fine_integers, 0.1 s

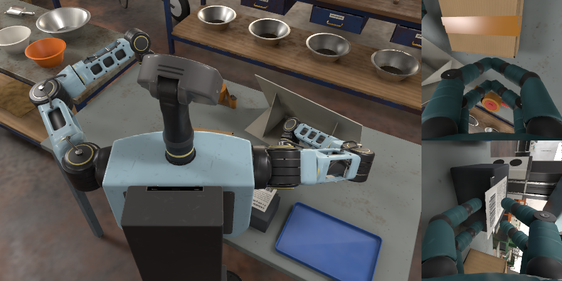R 254 -257 860, -81 48 -34, -29 18 94, 24, tips 18 -20 131, 19 20 131, -19 20 131, -19 -20 131. L 480 86 1052, -7 -34 -94, 20 92 -34, 0, tips 18 4 130, 19 -5 131, -19 -5 130, -19 4 131. Base. Camera -463 -81 1839, 68 2 -73, 1 -100 -1
25406,-25714,86015,10834,-19076,-13294,2429,1825,-2049,13114,1857,2000,13122,-1857,1968,13088,-1857,-1994,13122,47953,8647,105199,-3267,-30424,5385,0,1836,430,13023,1857,-516,13057,-1857,-510,13042,-1857,445,13077,0,0,0

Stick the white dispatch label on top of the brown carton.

25296,-25565,85958,10841,-19080,-13282,1813,1825,-1550,13114,1857,1500,13123,-1857,1468,13088,-1857,-1495,13123,47966,8632,105190,-3271,-30428,5394,0,1841,-1773,11610,1857,2743,10669,-1857,2738,10681,-1857,-2854,10608,4,12,1
